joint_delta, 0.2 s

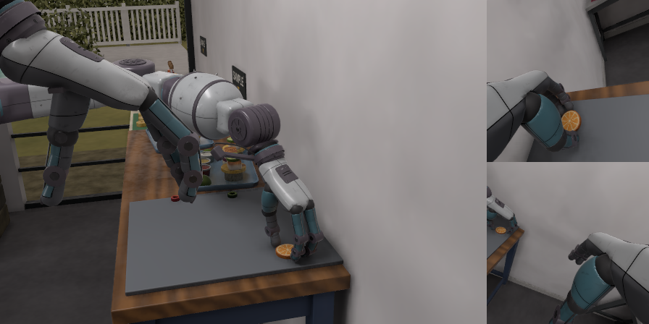R joints 114 73 -45 128 81 -98 50, 582 -329 312, 1 0 -100, 100 0 1, 119, tips 21 -14 152, 30 130 154, 6 130 155. L joints 123 35 -97 90 91 -47 1, 826 13 31, 0 0 -100, -58 81 0, 45, tips 21 -25 153, 34 -90 154, 9 -90 155. Torso joints 373. Camera 679 -805 496, 7 94 -33, 100 -9 -3

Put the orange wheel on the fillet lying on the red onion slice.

Rt500500500i500500500 L500500500500500501500496t500498500i500502500m500501500
